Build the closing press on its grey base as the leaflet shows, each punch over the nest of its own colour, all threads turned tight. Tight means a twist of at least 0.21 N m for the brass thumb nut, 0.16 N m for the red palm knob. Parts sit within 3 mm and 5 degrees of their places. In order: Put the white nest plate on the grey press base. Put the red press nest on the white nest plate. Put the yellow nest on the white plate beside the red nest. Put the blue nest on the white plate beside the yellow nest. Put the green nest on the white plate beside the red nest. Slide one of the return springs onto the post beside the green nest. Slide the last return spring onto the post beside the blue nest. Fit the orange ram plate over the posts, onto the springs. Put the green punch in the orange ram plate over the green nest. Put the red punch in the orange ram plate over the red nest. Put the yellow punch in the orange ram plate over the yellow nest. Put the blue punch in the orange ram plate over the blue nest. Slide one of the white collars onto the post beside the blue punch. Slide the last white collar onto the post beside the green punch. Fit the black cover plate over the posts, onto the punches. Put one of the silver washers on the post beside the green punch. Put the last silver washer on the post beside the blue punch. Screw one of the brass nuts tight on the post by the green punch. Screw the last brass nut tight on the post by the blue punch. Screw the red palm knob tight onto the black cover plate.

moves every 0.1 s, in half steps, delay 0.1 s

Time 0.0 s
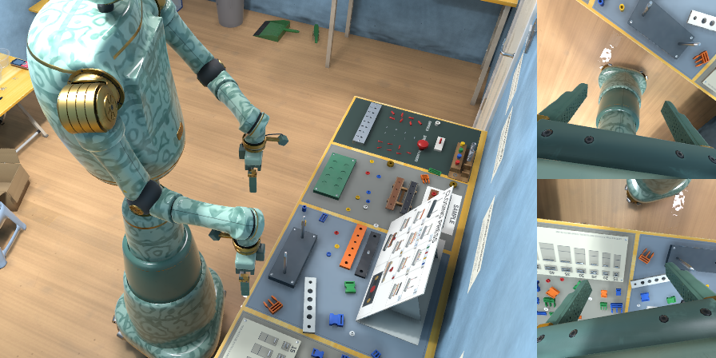C547 R484804450499600501507499600110e418757477 L487798533500600500493500400110e452746597

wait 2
R499500493496498500500
R500502485488494501500
R500504476481490505500
R500502465473486506500
R504500456464482506500e502500501
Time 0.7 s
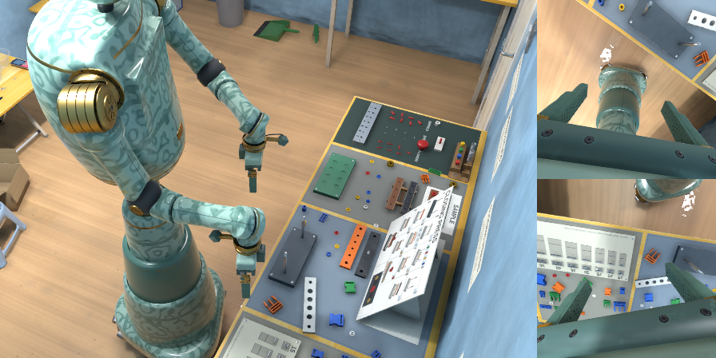C547 R484805447498600493502508600110e418757476 L487798533500600500493500400110e452746597

R507494450457478509500e503500503
R512484442449472511500e502500501
R521472437442464512500e499500497
R533458440435458513500e500500496
R546442446428452514500e500500496
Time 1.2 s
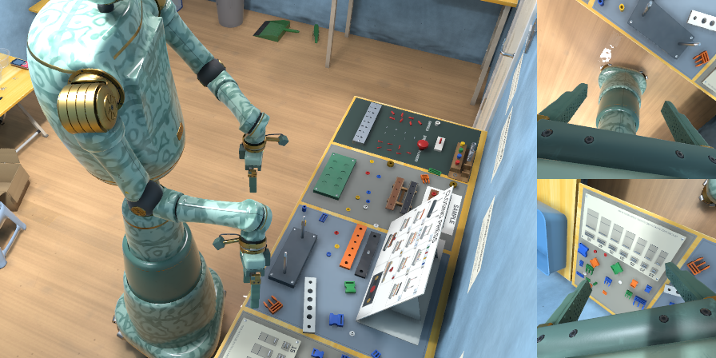C547 R487803434496590456481542588110e419757476 L487798533500600499493500400110e452747597

R562424459424446514500e498500495
R578410482418440517500e498500495
R595398513411432520500e498500495
R608394552404426523500e499500493
R614398598398422527500e498502490
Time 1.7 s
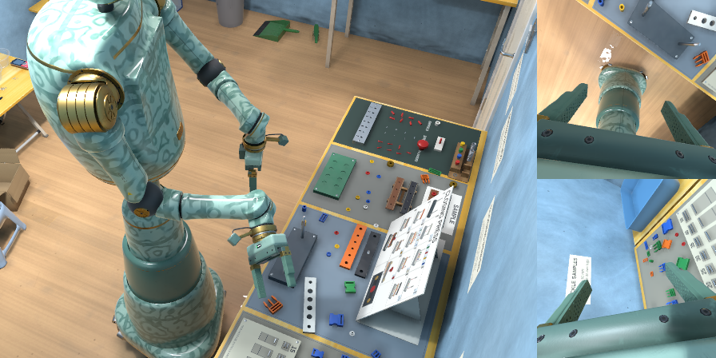C547 R503784424523541411441578521110e419757474 L487798533500600500493500400110e452746597

R616410647390416530500e498502486
R609424684380412534500e500500471
R586430676371420535500e503496438
R557424613373442525500e508488398
R534412548385462513500e512478374
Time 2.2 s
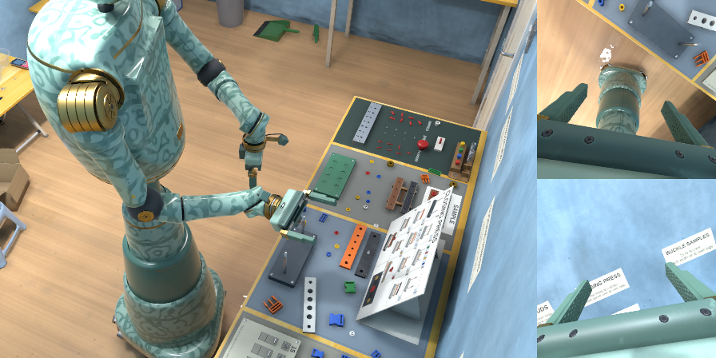C547 R533759459583475449453520414110e419757468 L487798533500600499493499400110e452746597

R515410520391474504500e510464362
R502424525391476500500e511450367
R495448541383472503500e516432369
R493486556374468508500e524416375
R486528551373464512500e531408391
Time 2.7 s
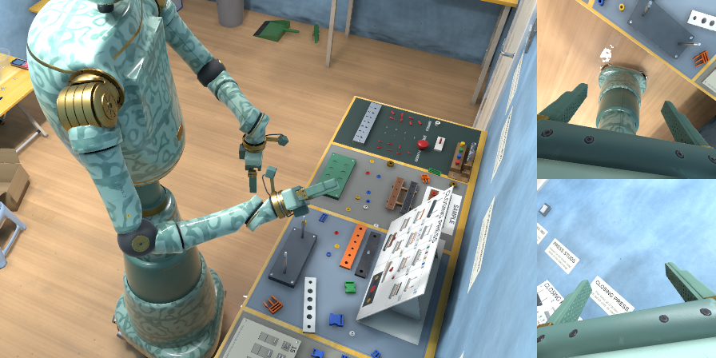C547 R539738474592468522484418445110e423746434 L487798533500600500493500400110e452746597

R478558530378462514500e530404406
R469562515386458515500e534402423
R466546513398454514500e540406443
R465522520415454510500e545412463
R464504521429454508500e545420476
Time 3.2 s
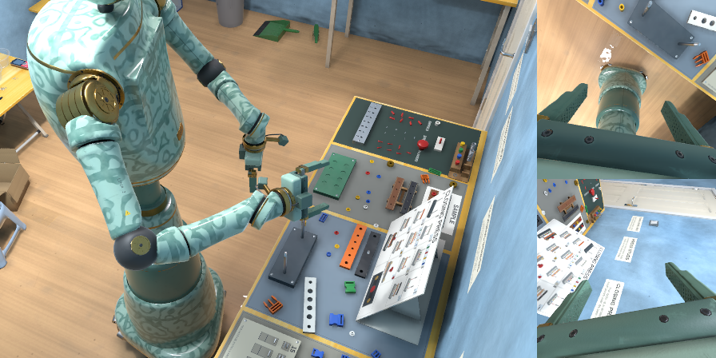C547 R534750482576527560495411546110e431723413 L487798533500600500493500400110e452747597

R463498510436454507500e540426483
R459496495440454508500e535426485
R452494479441454509500e527428488
R449492467443456510500e518432488
R449490458448458510500e512430488
